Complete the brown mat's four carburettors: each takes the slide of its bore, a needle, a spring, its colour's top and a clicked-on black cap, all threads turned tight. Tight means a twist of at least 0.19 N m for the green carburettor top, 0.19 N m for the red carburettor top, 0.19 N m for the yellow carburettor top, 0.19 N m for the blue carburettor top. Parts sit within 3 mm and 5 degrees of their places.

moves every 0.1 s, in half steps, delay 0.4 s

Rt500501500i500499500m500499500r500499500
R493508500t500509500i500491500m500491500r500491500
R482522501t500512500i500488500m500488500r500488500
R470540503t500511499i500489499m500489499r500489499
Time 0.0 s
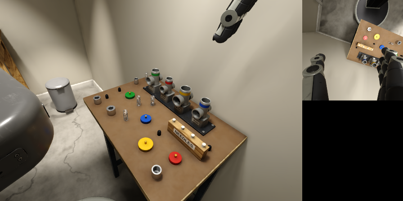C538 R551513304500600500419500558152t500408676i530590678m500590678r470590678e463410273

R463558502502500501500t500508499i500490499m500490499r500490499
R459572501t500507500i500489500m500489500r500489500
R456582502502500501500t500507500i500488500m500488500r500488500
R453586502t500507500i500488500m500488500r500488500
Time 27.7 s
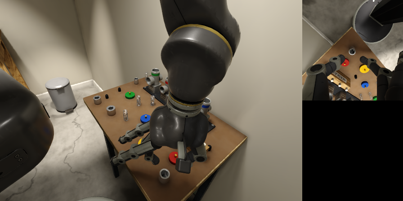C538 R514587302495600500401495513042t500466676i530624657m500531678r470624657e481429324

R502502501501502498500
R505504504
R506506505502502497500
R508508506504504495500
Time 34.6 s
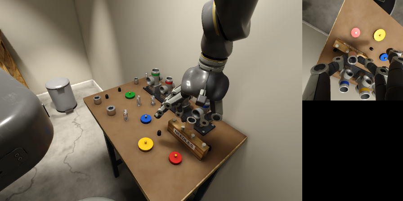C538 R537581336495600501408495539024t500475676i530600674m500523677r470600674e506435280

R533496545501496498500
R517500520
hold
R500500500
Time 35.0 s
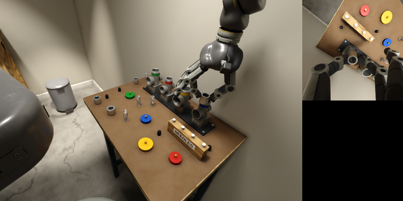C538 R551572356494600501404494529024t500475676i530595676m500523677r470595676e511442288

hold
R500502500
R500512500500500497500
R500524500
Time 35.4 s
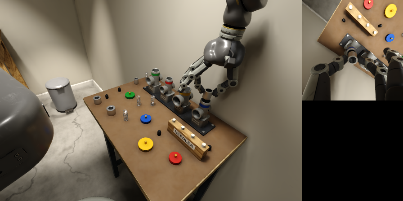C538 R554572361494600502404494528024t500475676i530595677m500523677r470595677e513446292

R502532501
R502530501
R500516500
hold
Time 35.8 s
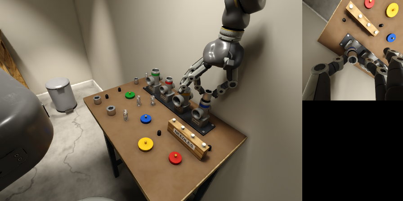C538 R554574361496600501404495528024t500475676i530595677m500523677r470595677e514446293

hold
R500500500498500499500
hold
Rt500504499m500494499
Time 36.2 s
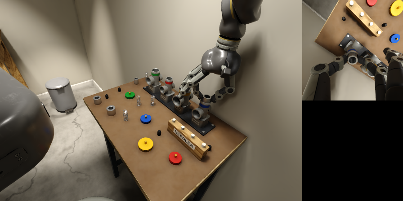C538 R554579361496600501404496528024t500475676i530595677m500523677r470595677e515449294

R498496499t500499500m500499500
R501494498t500498500m500501500
R500494500t500497500m500502500
R494486501t500496500m500504500
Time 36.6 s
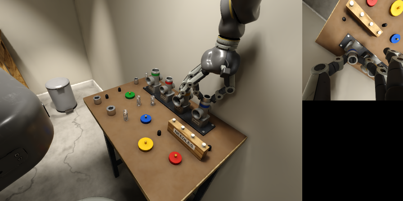C538 R554579361496600501404496528025t500475676i530595677m500523677r470595677e515449295

R485470504t500492500i500509496m500508500r500509496
R459468511i500517491r500517491
R425482523i500518489m500506500r500517490
R400502529i500514490r500515490e475474513
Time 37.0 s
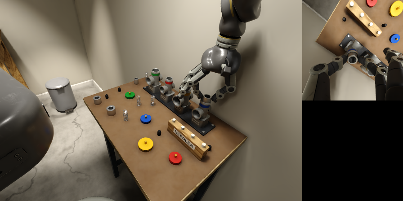C538 R554578361496600501404496528029t500472676i530595677m500525678r470595677e515448295

R390516532i500512491r500513491e479480521
R389522531i500512491r500512491e477484533
R389526531i500509493r500508493e477486540
R389526531500498503500e477492543
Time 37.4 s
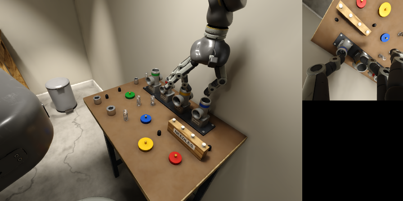C538 R539573365497600501404497528044t500465676i530612667m500533678r470612667e509441296

R389526531e477494547
R390526532502500501500i500502498e476496552
R390526532r500501499
R389526531
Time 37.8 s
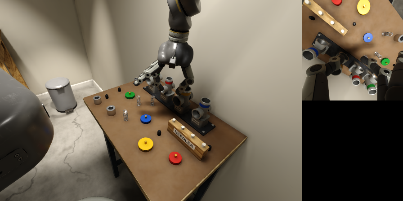C538 R518578371497600501404497528045t500465676i530624658m500533678r470623659e505438302

R389526531
R390526532
R389526531
R389526531500500503500
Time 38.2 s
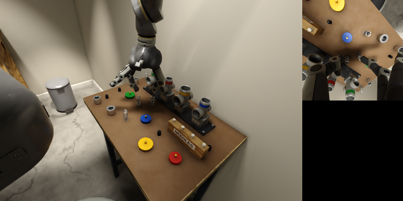C538 R490585378496600501404496527045t500465676i530622659m500533678r470624657e497437318

R390526529
R394528530
R400528529
R415528523
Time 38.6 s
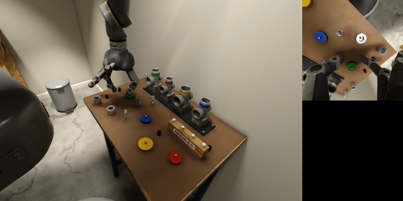C538 R469590384496600501404496528045t500465676i530622659m500533678r470625657e489438329

R444528515
R471522508
R490510503
R497500500
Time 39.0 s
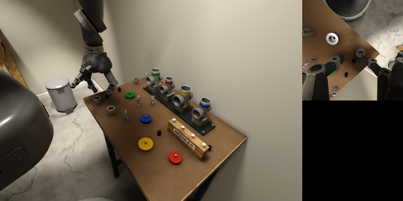C538 R446596390495600501404495528045t500465676i530622659m500533678r470625657e477442344

hold
hold
R501514498
R502526497
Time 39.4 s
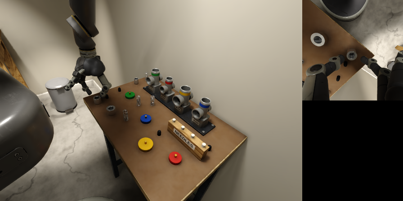C538 R440600392495600501404495528045t500465676i530622659m500533678r470625657e471446350

R501530498
R500524500
R500514500e502512507
hold
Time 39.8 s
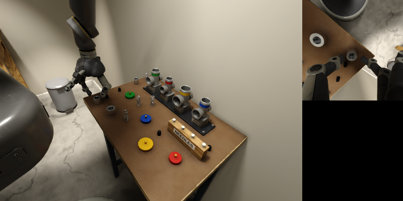C538 R440602392495600501404495528045t500465676i530622659m500533678r470625657e471446350

hold
hold
Rt500504500i500502498m500496500
Rt500507500m500493500
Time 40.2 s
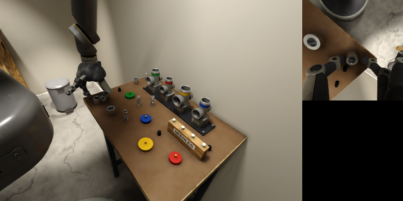C538 R440606392495600501404495528045t500465676i530622659m500533678r470625657e471450353

Rt500504499i500501499m500495499r500498502
Rt500503500i500503497m500498500r500500501
Rt500505500i500503497m500495500
Rm500496500
Rm500496500
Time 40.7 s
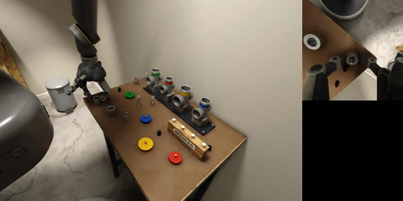C538 R440606392495600501404495527037t500468676i530622660m500529678r470625657e471450353

Rt500501499
Rt500504498i500501499m500492497r500498501
Rt500507497i500497503m500487495r500494505
R500496500t500508498i500493505m500487496r500491507
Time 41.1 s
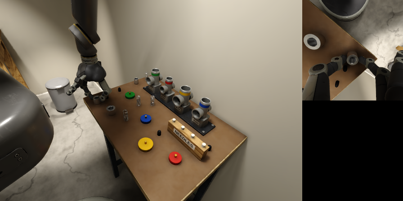C538 R440606392495600501404495527031t500472676i530621660m500526678r470624658e471450353

R503478502t500508498i500492506r500493506
R514456505i500492506r500495504
R542442514i500492505r500497502
R569438528i500493505
R591444536
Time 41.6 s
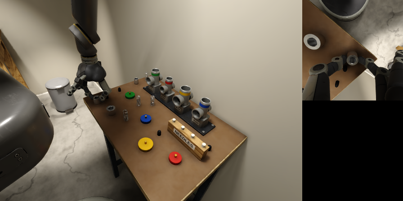C538 R440605392495600501404495527028t500472675i530616665m500524677r470613667e471449352

R598452539i500495503
R600456541i500499500r500501499
R601460542
R603460543i500499500
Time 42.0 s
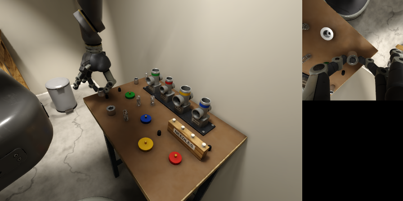C538 R449594395495600502404495527028t500473675i530607670m500524677r470608670e478444344

R601460542i500496502
R601460542i500494503
R601462539
R598464539i500496502
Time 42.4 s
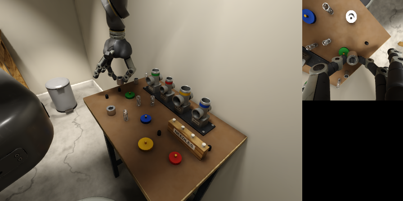C538 R470584404495600501404495527028t500473675i530605672m500524677r470604673e489444336

R591472536i500496502
R569486528
R545500519e514524505
R521502509e510516503
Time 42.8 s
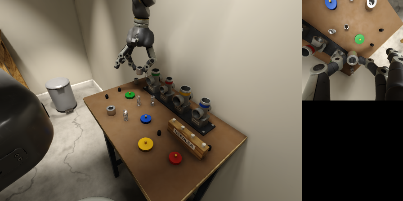C538 R493575414494600501404494527028t500473675i530600674m500524677r470603674e496448333

R506500502
R500498500
hold
R500502500
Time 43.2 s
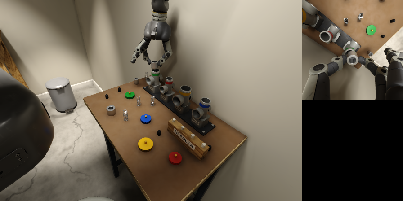C538 R508572420494600501404494527028t500473675i530596676m500524677r470603674e499454335

R500512500
R500522500
R500528500
R501528498
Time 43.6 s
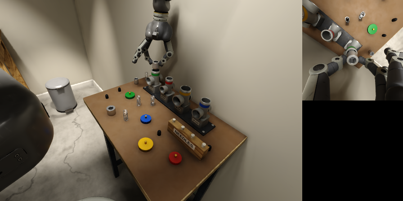C538 R509572420495600501404495527028t500473675i530596676m500524677r470603674e500455334

R500518500
hold
hold
hold
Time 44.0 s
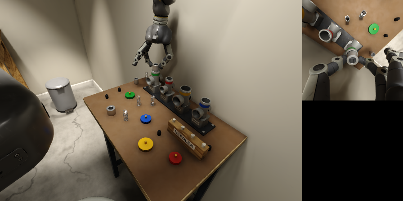C538 R509576421495600501404495527028t500473675i530596676m500524677r470603674e500457336

R500498500t500504499m500494498r500503498
R500496500t500500499m500499500r500501500
R500494500t500498500m500502500
R497490500t500497500m500503500
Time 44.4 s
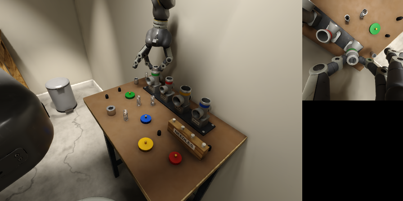C538 R509579421495600501404495527028t500473675i530596676m500524678r470603674e501458336

R491476506t500496500m500504500
R478464516t500495500i500508496m500505500r500506496
R447480537i500517490r500514491
R418510556m500503500
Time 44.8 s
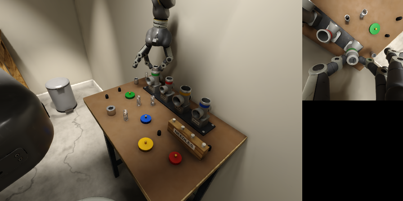C538 R509578421495600501404495527031t500471675i530596676m500526678r470602674e501458336

R409542564i500516489r500512491
R417564560i500514489r500510491
R437584543i500511491r500508493
R459598527i500507494r500506495
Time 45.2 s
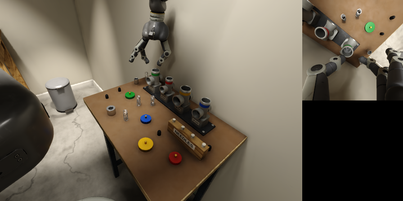C538 R503573425495600502404495527040t500467675i530603673m500530678r470608670e497455338

R479586514
R494562505e506542512
R501530498i500501499
R501510498
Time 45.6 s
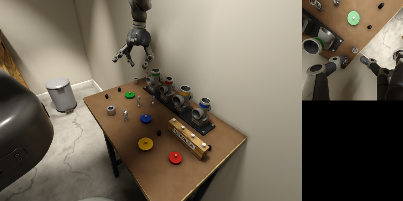C538 R485586437495600500404495527043t500466675i530621660m500532678r470621660e489466352

hold
hold
R501512498t500502500m500498500
R501524498i500499501m500496499r500499501
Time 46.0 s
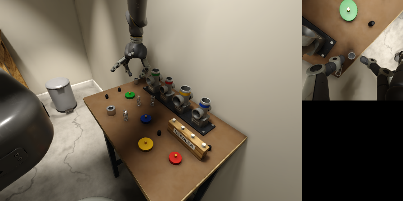C538 R483600439495600501404495528043t500466675i530624657m500532678r470625657e489475356

R500530500i500501500m500498500r500500499
R500526500t500502500i500499501m500496500r500499501
R500514500i500501500m500500501r500501499
R500504500t500503500i500498501m500496499r500500501
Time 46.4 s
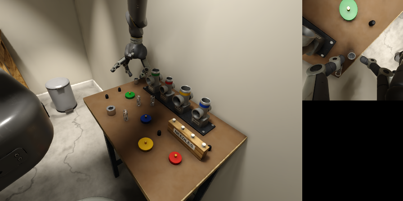C538 R483601439495600501404495527042t500466675i530624657m500532678r470625657e489476356

Rt500500501i500501499m500501500r500500499
hold
Rt500503501m500497501
Rt500511500m500490501r500503497
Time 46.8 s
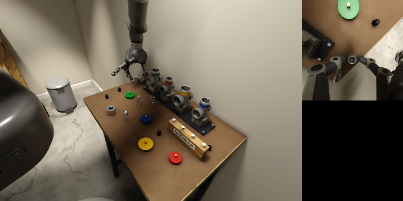C538 R483606439495600501404495527037t500468675i530624657m500528678r470624657e489480357

Rt500504499i500498502m500496499r500504497
Rt500504500i500500501m500497500r500505496
Rt500502499m500498499
Rt500505498i500498502m500492498r500501499
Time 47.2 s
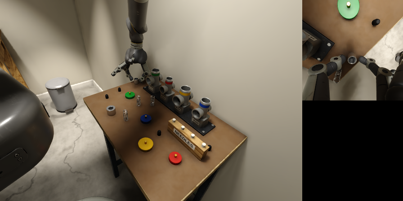C538 R483606439495600501404495527036t500469676i530625656m500528678r470620661e489480357

Rt500508497i500494505m500487496r500496504
Rt500509497i500491508m500486495r500492507
R500496500i500490508m500487496r500490508
R500474500i500492506r500492506
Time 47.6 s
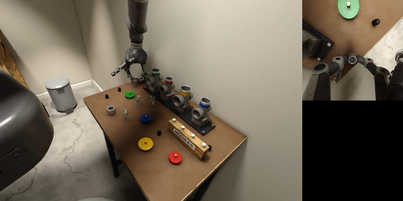C538 R483606439495600501404495527024t500475676i530625656m500523678r470624658e489480357

R502444497i500494504r500493505
R510414490i500495503r500494504
R523394480i500495503r500493504
R541394463i500494504r500494504
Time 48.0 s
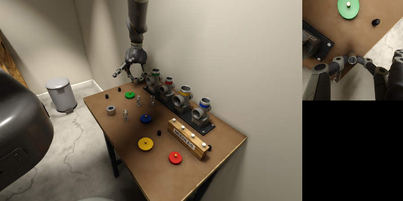C538 R483606439495600501404495527020t500476675i530616665m500520677r470617664e489479357

R556406447i500493504r500494503
R572428432i500495503r500495503
R586450420e540454425
R590464415i500498501r500496502e542466424
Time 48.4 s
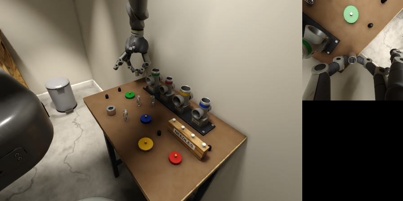C538 R486586436495600502404495527020t500476675i530608670m500520678r470607671e491462349

R592472415
R588482417
R581494423i500498501r500498501
R560514445
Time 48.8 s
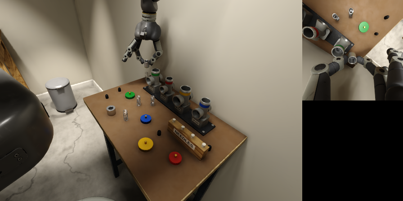C538 R500572423495600502404495527020t500476675i530602673m500520678r470602673e496453337

R534528468
R513522490
hold
R500500500
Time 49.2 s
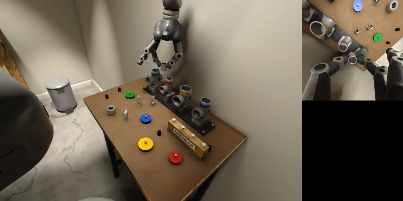C538 R519568405495600502404495527020t500476675i530600674m500520678r470599675e504447322

hold
R500502500
R500512500502500501500
R500522497
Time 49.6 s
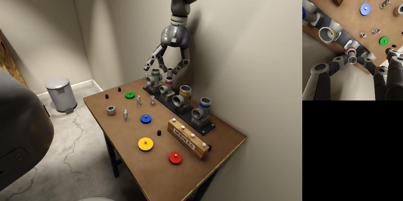C538 R524572401495600501404495527020t500476675i530599675m500520678r470598675e506449320

R501528498500500503500
R500528500
R500518500
hold
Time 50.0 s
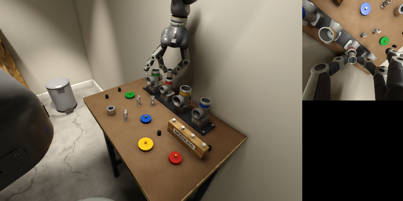C538 R524573401495600502404494527020t500476675i530599675m500520678r470598675e506450320

hold
R500498500t500506499m500490497r500499500
R500496500t500502499m500497499
R500494500t500499500m500501500r500501500
